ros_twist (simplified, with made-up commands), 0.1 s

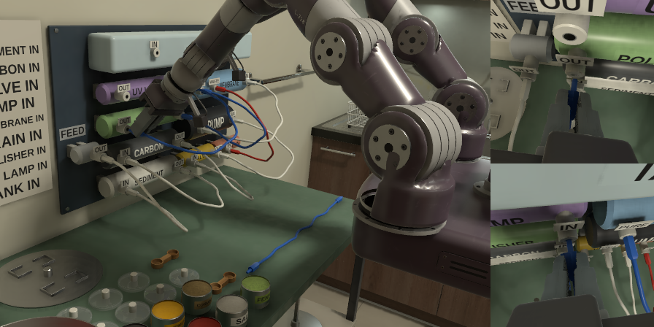R 660 -104 1196, 63 -18 -76, -1 -98 22, 11. L 660 87 1118, 65 12 -75, -1 -99 -17, 11. Base. Camera -68 844 1398, 48 -81 -32, -85 -53 6

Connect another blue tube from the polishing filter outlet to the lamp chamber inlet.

right_twist: {linear: {x: 0.052, y: 0.000, z: -0.002}, angular: {x: 0.00, y: 0.00, z: 0.00}}
right_gripper: {position: 0.000}
left_twist: {linear: {x: 0.053, y: -0.002, z: -0.006}, angular: {x: 0.00, y: 0.00, z: 0.00}}
left_gripper: {position: 0.000}
cmd_vel: {linear: {x: 0.000, y: 0.000}, angular: {z: 0.00}}
